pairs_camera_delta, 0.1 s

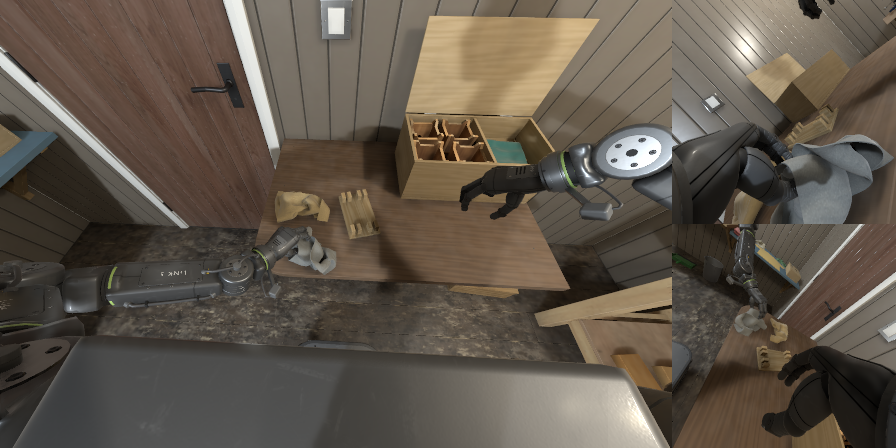R 295 -29 458, 0 54 84, -88 -40 26, 42, tips 13 12 104, 20 66 105, 6 67 105, -8 34 55, -18 33 50. L -95 54 631, 33 11 94, -53 85 9, 24, tips 12 -21 105, 20 -57 106, 5 -57 106, -8 -34 56, -18 -34 49. Base. Head 3 57. Camera 613, 0 -54 -84

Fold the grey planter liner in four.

R: position x=+0 y=+0 z=+0 rotation rx=+0.0 ry=+0.1 rz=-0.1 grip=-1 thumb thumb_x=+0 thumb_y=+0 thumb_z=+0 index index_x=+1 index_y=-1 index_z=+0 middle middle_x=-1 middle_y=+1 middle_z=+0 little little_x=+0 little_y=+0 little_z=+0 | L: position x=+0 y=+0 z=-1 grip=+1 thumb thumb_x=+0 thumb_y=+0 thumb_z=+0 index index_x=+0 index_y=+0 index_z=+0 middle middle_x=+0 middle_y=+0 middle_z=+0 ring ring_x=+0 ring_y=+0 ring_z=+0 little little_x=+1 little_y=+1 little_z=+1 | base forward=+0 left=+0 turn_left=+0.0
